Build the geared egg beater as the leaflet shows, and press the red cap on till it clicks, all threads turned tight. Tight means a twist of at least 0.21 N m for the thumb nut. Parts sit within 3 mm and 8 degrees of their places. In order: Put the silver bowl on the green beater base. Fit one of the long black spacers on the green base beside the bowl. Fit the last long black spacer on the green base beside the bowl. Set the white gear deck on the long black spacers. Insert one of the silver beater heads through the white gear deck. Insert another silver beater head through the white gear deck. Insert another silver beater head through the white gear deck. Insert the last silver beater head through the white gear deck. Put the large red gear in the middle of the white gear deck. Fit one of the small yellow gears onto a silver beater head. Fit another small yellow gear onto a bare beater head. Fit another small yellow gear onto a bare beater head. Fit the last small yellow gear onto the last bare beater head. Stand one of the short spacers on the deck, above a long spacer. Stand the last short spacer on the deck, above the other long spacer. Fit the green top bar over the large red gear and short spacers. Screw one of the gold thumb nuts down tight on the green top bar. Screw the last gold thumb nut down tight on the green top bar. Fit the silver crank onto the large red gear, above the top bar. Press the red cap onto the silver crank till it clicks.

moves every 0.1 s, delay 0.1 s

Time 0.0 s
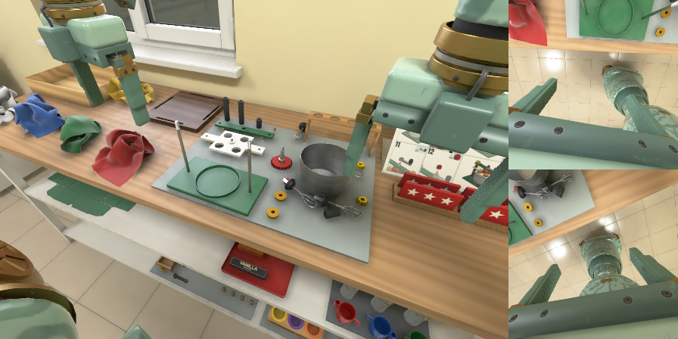C542 R542549297500600500583500444110e591500245 L446545339500600501583500444110e393490289 E533542

hold
R501497497500505499500
R504493493501512498500
R505490491501517498500 L500499499
R505489490501519498500
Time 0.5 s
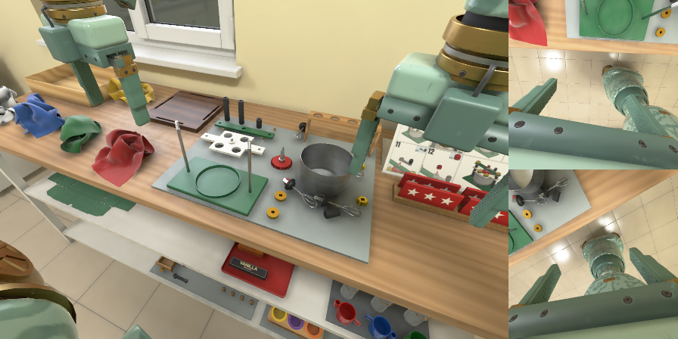C542 R543547295502600501573499432110e591498243 L446545339500600501583500444110e393490289 E533542

R505489490501519498500
R506489491501518497500
R506489491500518497500
R505489490500518498500
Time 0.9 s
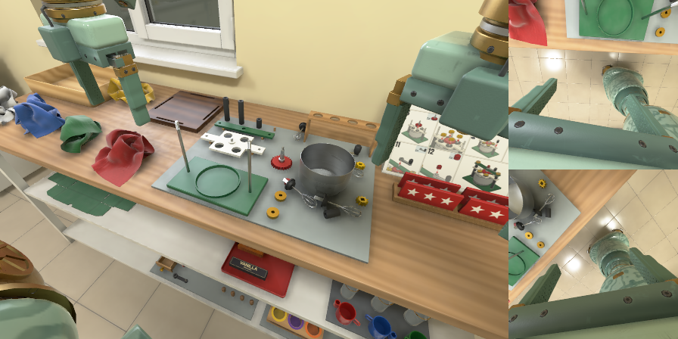C542 R545542291506600501551498414110e592495239 L446545339500600501583500444110e393490289 E533542

R505490490501518498500
R506490490501519497500
R507490491500519497500
R507491491500518498500
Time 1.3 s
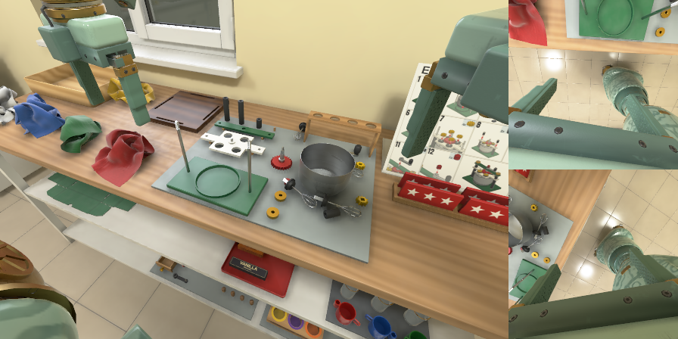C542 R548538287510600500524497403110e592491235 L446545339500600501583500444110e393490289 E533542

R507492491499518498500
R508492491499518498500
R508492491499518498500
R508493491499518498500
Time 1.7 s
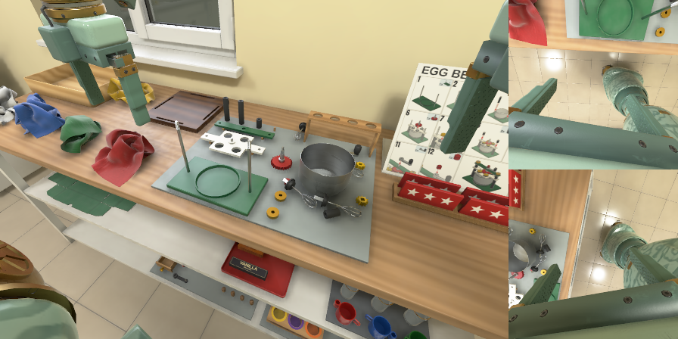C542 R551534283512599496497496400110e592489232 L446545339500600501583500444110e393490289 E533542

R508494492499518498500
R509493492499519498500
R509494492499519498500
R510495492498518498500
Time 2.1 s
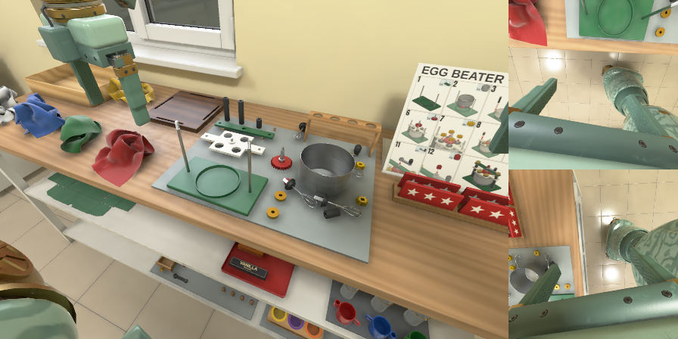C542 R555532280512599491469495405110e593488229 L446545339500600501583500444110e393490289 E533542

R510495493498518498500
R510495493498518498500
R511496493498518499500
R511497493498518499500
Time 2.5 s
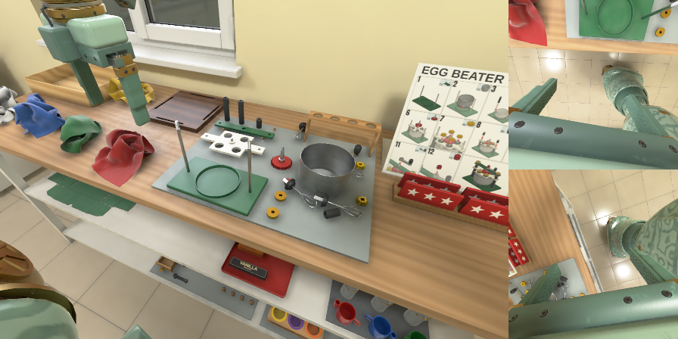C542 R559530276511598484444493418110e594487226 L446545339500600501583500444110e393490289 E533542

R511497494497518499500
R512498494497518499500
R512498494497518499500
R513498494497518499500
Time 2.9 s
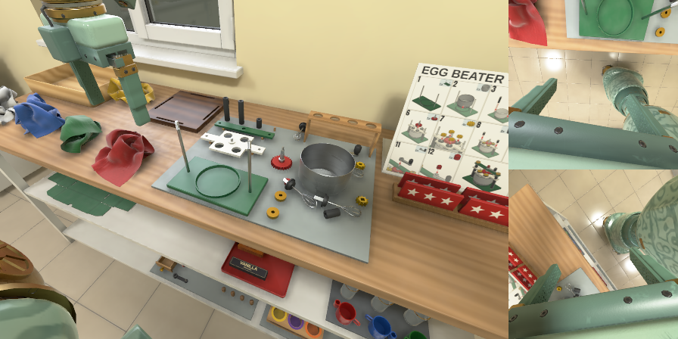C542 R565529274507597477423490437110e595487224 L446545339500600501583500444110e393490289 E533542

R512499495497518500500
R512499495497518500500
R513499495497518500500
R513499495497518499500
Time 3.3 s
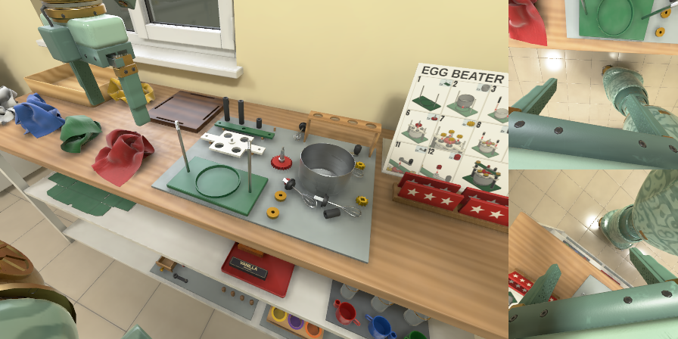C542 R570529272499596472409488461110e598488222 L446545339500600501583500444110e393490289 E533542

R513500495497518499500
R513499495497519500500
R512499495497518500500
R513499496497518500500
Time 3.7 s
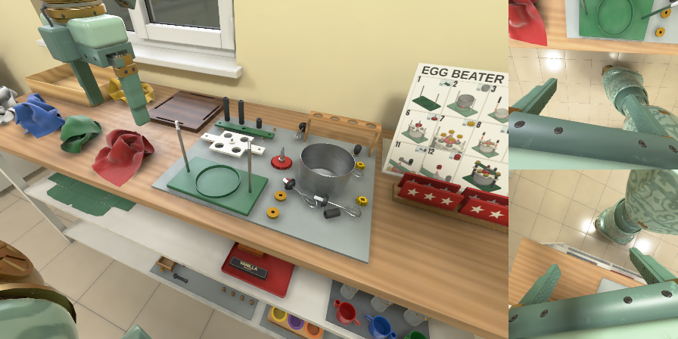C542 R576528270491595469402487488110e601490219 L446545339500600501583500444110e393490289 E533542

R513500496496518500500
R512500496497518500500
R512499496497518500500
R513499496497518500500
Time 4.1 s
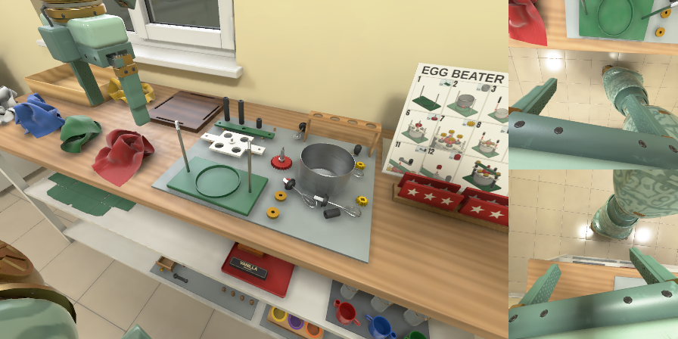C542 R581528268482593468402486516110e604492216 L446545339500600501583500444110e393490289 E533542

R513499496497518499500
R512499496496518499500
R512499496496518500500
R512500496497518500500
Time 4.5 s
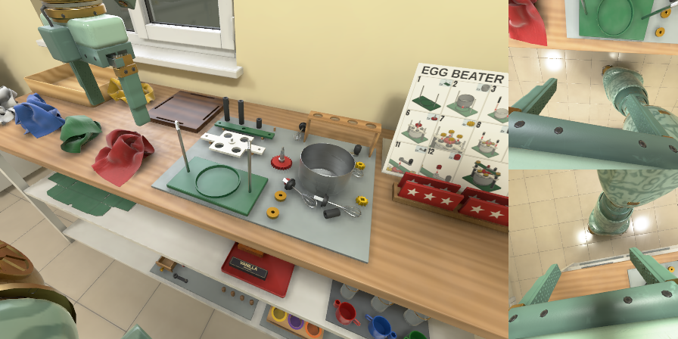C542 R587528266473591470411488543110e607494213 L446545339500600501583500444110e393490289 E533542

R513500497497518500500
R513500497497518500500
R512500497497518500500
R512500498497518500500
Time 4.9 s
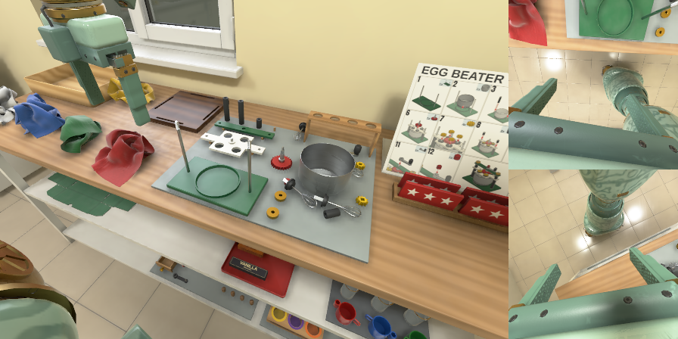C542 R592528265465590474426490567110e610497209 L446545339500600501583500444110e393490289 E533542

R509500498498513500500
hold
R500500500500501500500
hold
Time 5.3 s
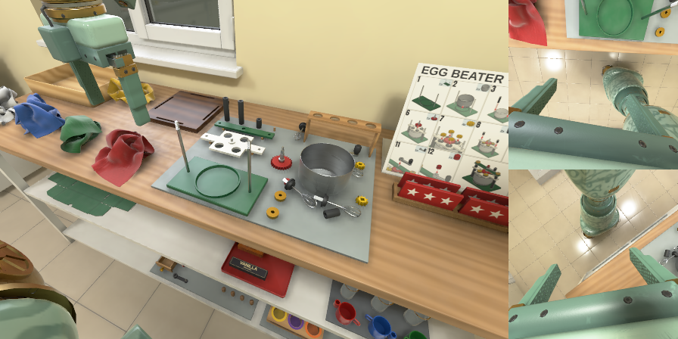C542 R595529265462589477435492576110e611498208 L446545339500600501583500444110e393490289 E533542

hold
R503500499500505500500
R508500499498512500500
R511501499498517501500
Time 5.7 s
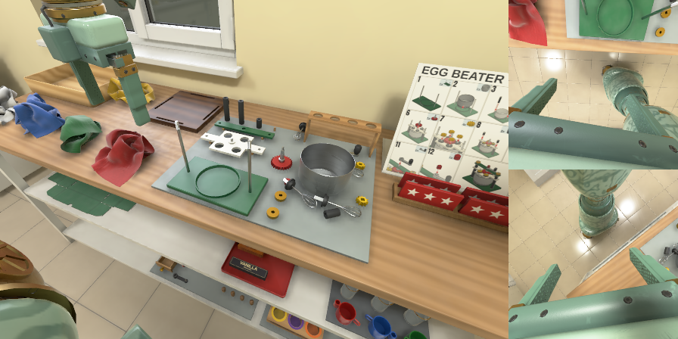C542 R597529265460589479442492581110e612499207 L446545339500600501583500444110e393490289 E533542

R511502500498518501500
R511503500498518501500
R511504501498519501500e509514493
R511504502498519501500e509516493
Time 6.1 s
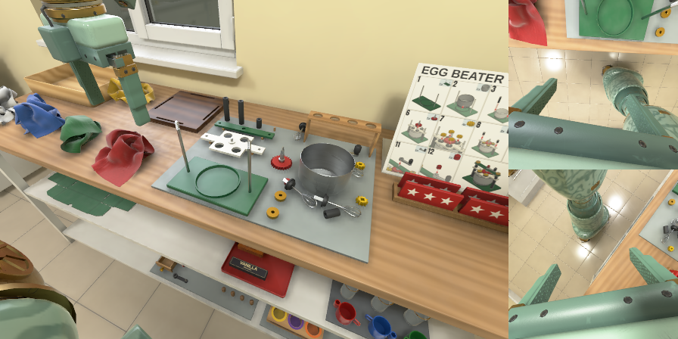C542 R601530265453588489467494594110e615505204 L446545339500600501583500444110e393490289 E533542

R511504502499518501500
R510504502499518502500
R510505503499518502500
R510506504499518501500
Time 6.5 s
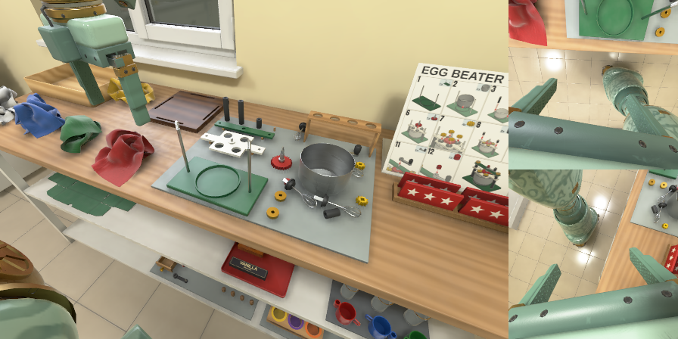C542 R606532266450586501494496600110e619511200 L446545339501600501583500444110e393490289 E533542

R510506504499519502500
R509507504500519502500
R509508505500518502500
R509508505500518502500
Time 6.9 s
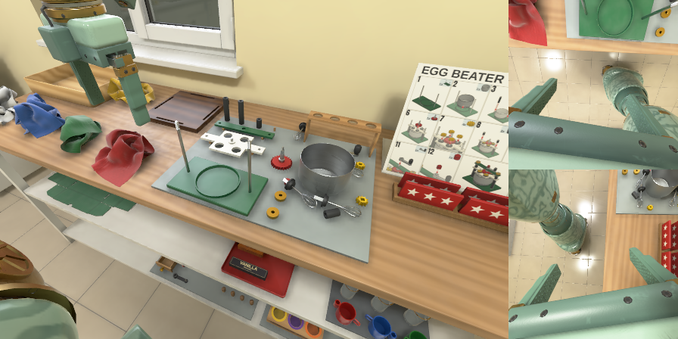C542 R611536268449585514522497597110e621516196 L446545339500600501583500444110e393490289 E533542

R509507506500519502500
R510508506501519502500
R510509507501518502500
R509509507501518502500
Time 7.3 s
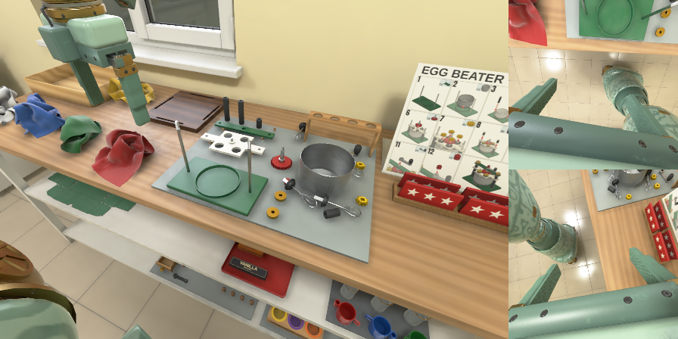C542 R615539271453583529549497587110e622522191 L446545339500600501583500444110e393490289 E533542

R509510507501518502500
R509510507501518502500
R509510507501519502500
R509510507501519502500
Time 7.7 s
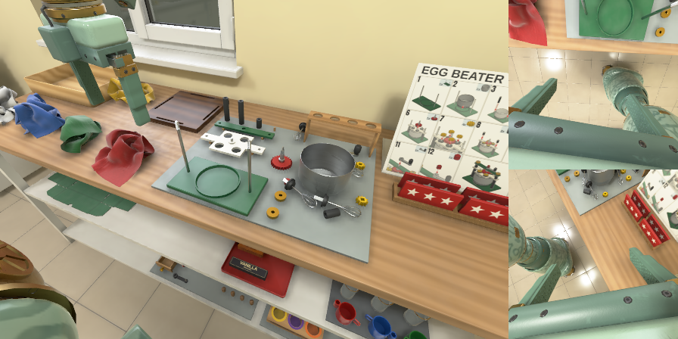C542 R619544274460581542571498570110e623526187 L446545339500600501583500444110e393490289 E533542

R509509507502518502500
R510510507502518502500
R510510507501518502500
R507507505501514502500
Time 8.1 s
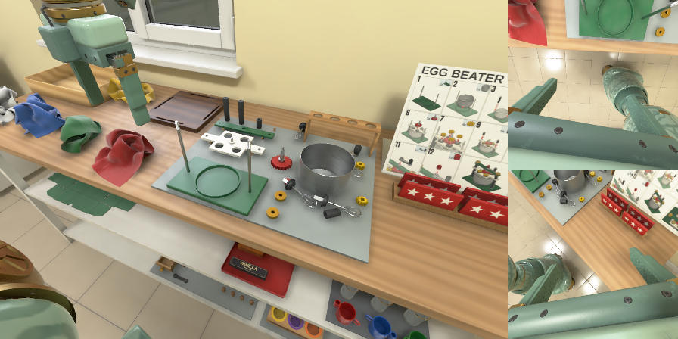C542 R623548277471579554588499548110e623530182 L446545339500600501583500444110e393490289 E533542

hold
hold
hold
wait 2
L499500501500500499500
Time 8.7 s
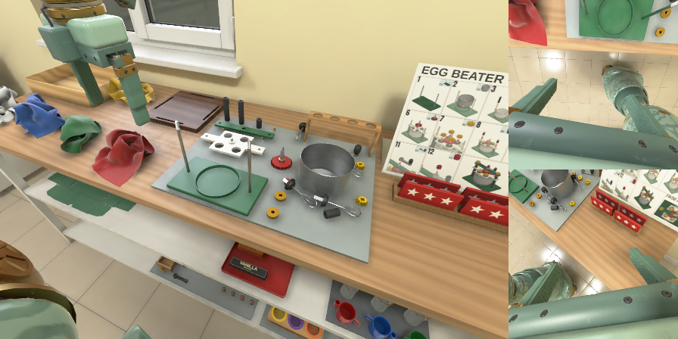C542 R624549278473579556590500543110e623530181 L446545339500600501583500444110e393490289 E533542

L497500504501501496500
L494501509502503492500
L492504513502504489500
L493507517502506486500
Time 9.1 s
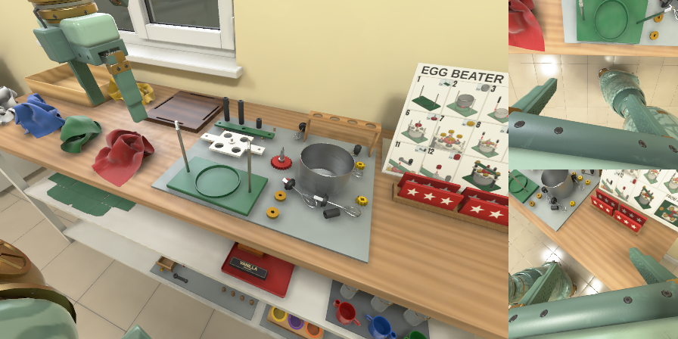C542 R624549278473579556590500544110e623530182 L444546342511599503580492441110e387497289 E533542

R500500500 L497509520503509484500e478545512
L503512523504511483500e481553517
Re499496499 L511515525505514482500e489555523
L521516526506516483500e498555529
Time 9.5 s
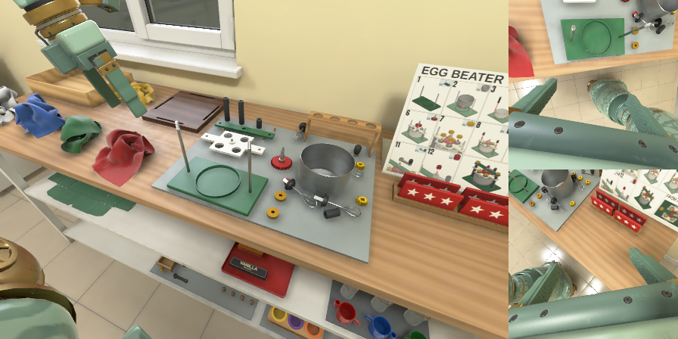C542 R624549278473579556590500544110e623530181 L445551352538593503565476428110e379519297 E533542

L533514526508519485500e509551536
L544510525509521486500e518545540
L552505522510522488500e527538542
L556499517512522491500e534526541
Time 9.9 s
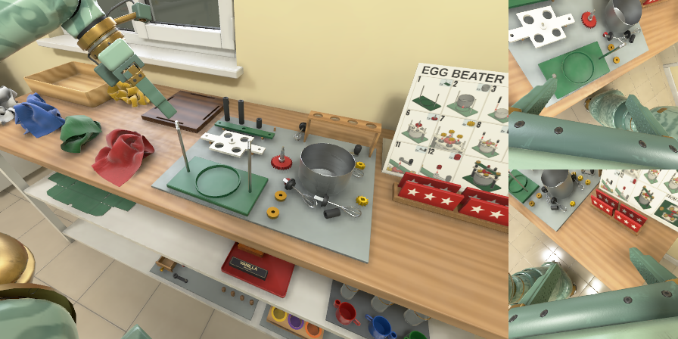C542 R624550278473579556590500544110e623529181 L463556363557582499534475409110e387539314 E533542

L557493512513522494500e537513537
L554489508513520496500e537505532
L548488505512517498500e533499525
L539489501510514499500e528496519
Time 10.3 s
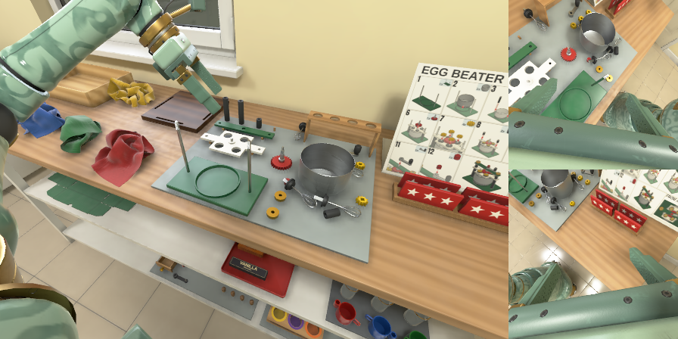C542 R624549278473579556590500544110e623529181 L486553367561579495503492400110e404542328 E533542

L528490499508510499500e521496513
L517493500505505499500e512497507
L507496499503502500500
L501499499501501500500
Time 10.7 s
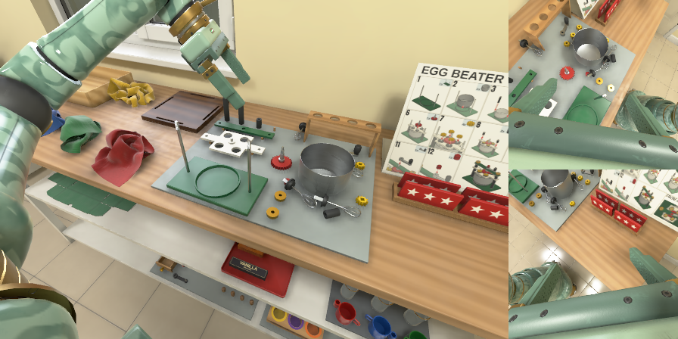C542 R624549278473579556590500544110e623529181 L495550367561579495492500400110e410541332 E533542

hold
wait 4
L499499499
hold
hold
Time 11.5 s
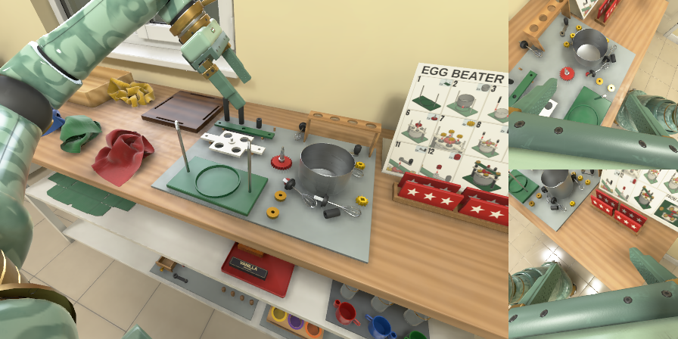C542 R624549278473579556590500544110e623529181 L495549366561579495492500400110e410541332 E533542

hold
B501502501
B505507504
B509514507
B513520511
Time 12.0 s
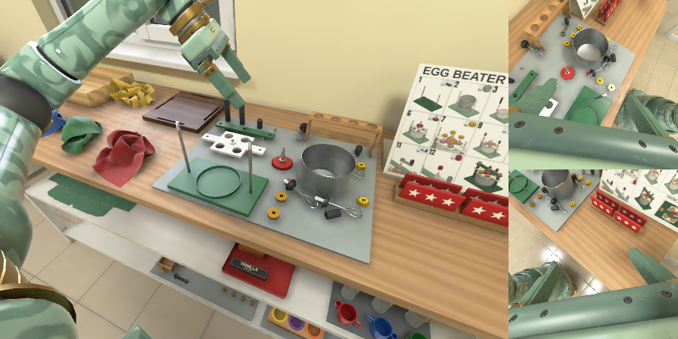C542 R624549278473578556590500544110e622529183 L494549367561579495492500400110e409541333 E533542

B516525514
B519530516
B521534518
B523536519
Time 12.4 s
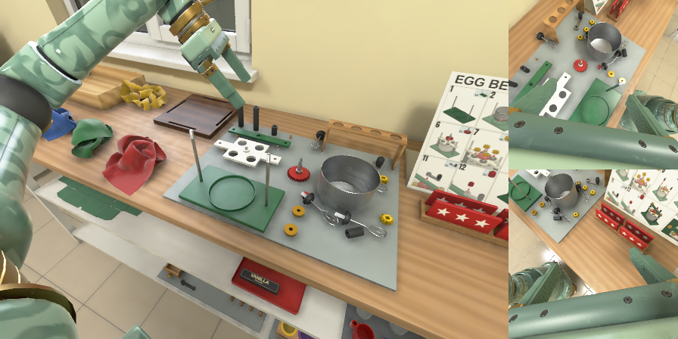C542 R624549278473579556590500544110e622529185 L494549366561579495492500400110e408541334 E533542

B523537520
B523537520
B523537520
B522535518
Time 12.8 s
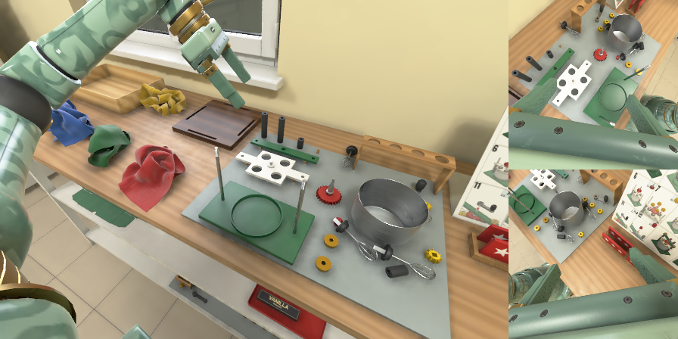C542 R624549278473579556590500544110e622529185 L494549366561579495492500400110e408541334 E533542

B519531516
B516526514
B513520512
B510515508
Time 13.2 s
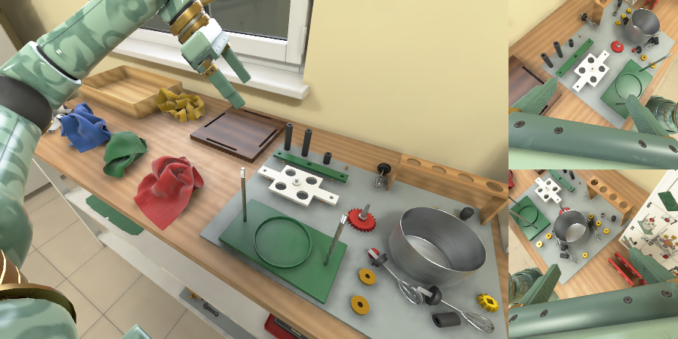C542 R624549278473579555590500544110e623529182 L495550366561579495492500400110e410541332 E533542

B506509505
hold
hold
hold
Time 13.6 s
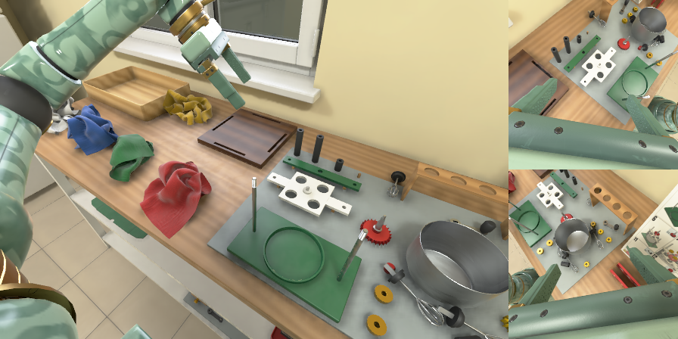C542 R624549278473579555590500544110e623529181 L495550366561579495492500400110e410541332 E533542

hold
hold
hold
hold
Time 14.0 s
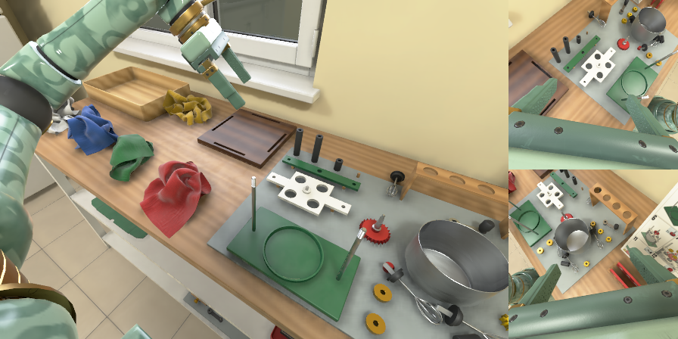C542 R624549278473579556590500544110e623529181 L495550366561579495492500400110e410541332 E533542

hold
hold
R500502500e500504501 L500502500
R500508500e503520505 L500508500e502512503
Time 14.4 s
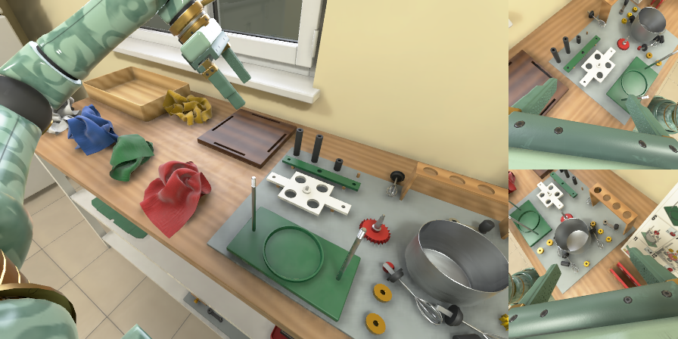C542 R624549278473579556590500544110e623530181 L495550366561579495492500400110e410541332 E533542

R500516501e506535508 L500516501e503522504
R501519501e506539508 L501519501e503525505
R500514500e505533507 L500514500e502520504
R499505498e503523506 L498505498e501512502
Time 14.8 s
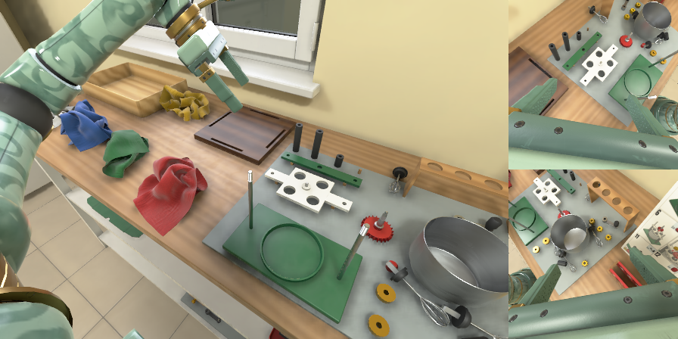C542 R623550275473579555590500543110e623537181 L493550364561579495492500400110e409543331 E533542

R498499497e501510504
hold
hold
hold
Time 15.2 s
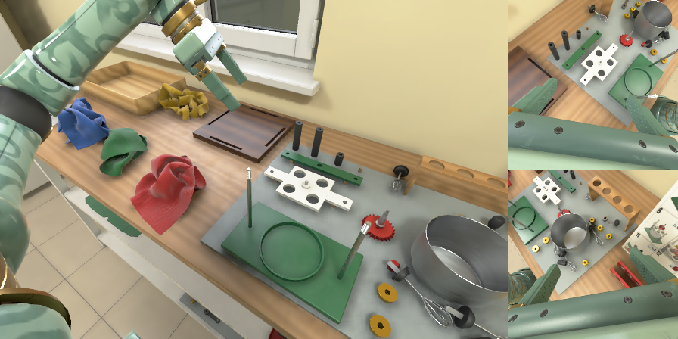C542 R622549275473579555590500544110e623540182 L492549363561579495492500400110e409544331 E533542

R500500500 E499500
L500499499 E486500
E459500
E426501
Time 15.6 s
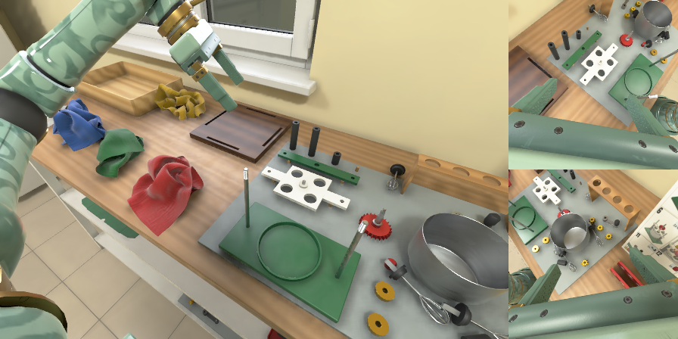C542 R619549282470579554587500549110e626540189 L485549363561579499498500400110e404544326 E530542

E402501
E395501
E409501
E440500
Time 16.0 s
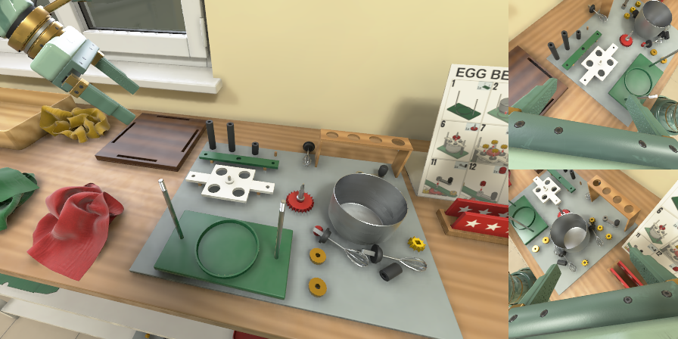C542 R588549327451579537560500580110e631540245 L432549346557579524539500408110e373544279 E506542

hold
hold
hold
hold
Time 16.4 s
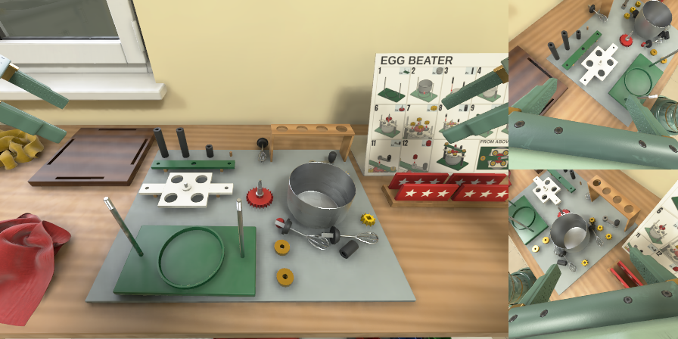C542 R577549336447579532551500586110e629540259 L420549339554579530548500412110e369544266 E500542

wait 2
R486511494498495495460
R471522489495490489460
R465525488495489486460
R466525487495489486460
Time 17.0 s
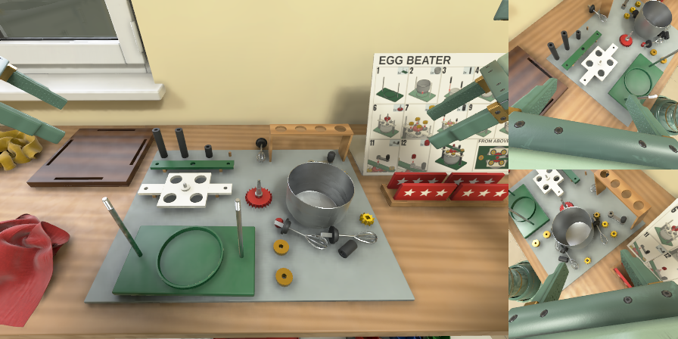C542 R569555333453585523543499590070e626540265 L420549339554579530548500412110e369544266 E500542

R467525486495489486460
R467525487495489486483
R467525488496489486500
R467525488497488486500
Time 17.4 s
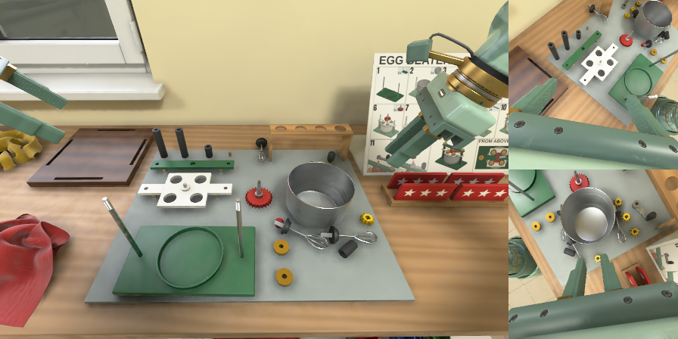C542 R555567328470595510527499596024e618539277 L420549339554579530548500412110e369544266 E500542

R468524488497488486500
R468523488497489486500
R468523488498489486500
R470522489499490487500
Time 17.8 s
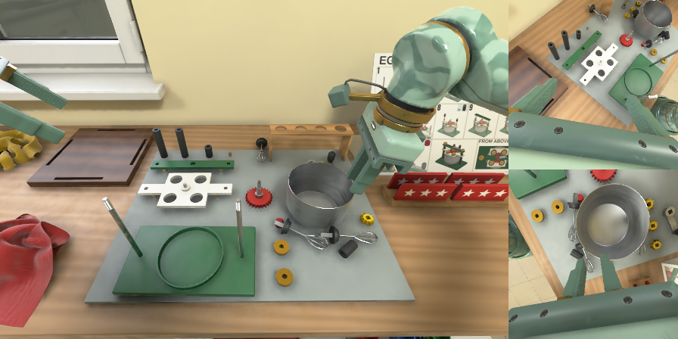C542 R540577324490599501510500600024e605537289 L420549339554579530548500412110e369544266 E500542

R482513493499494492500
R494504498500498497500
hold
hold
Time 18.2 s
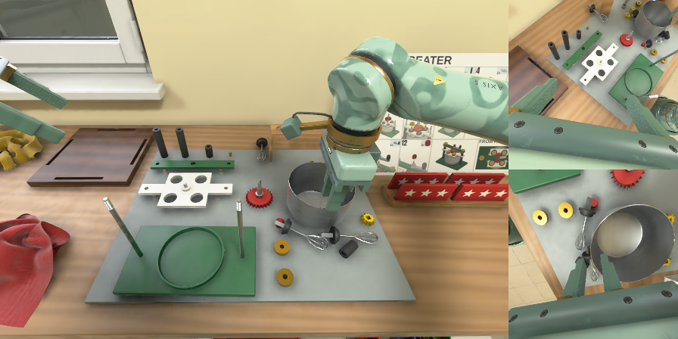C542 R534582322501600500502500600024e599537293 L420549339554579530548500412110e369544266 E500542

R500509499500499501500
R499518499
R500521500500500501500
R500518499
